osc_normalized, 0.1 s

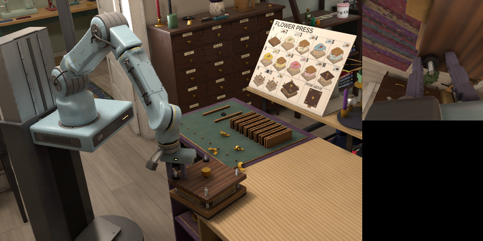R 586 -233 85, 0 0 -100, 100 9 1, 30. Base. Camera 1143 -1207 788, -42 80 -42, 90 42 -10

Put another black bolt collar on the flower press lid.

[0.000, 0.000, 0.000, 0.000, 0.000, 0.000, 0.16, 0.000, 0.000, 0.000]
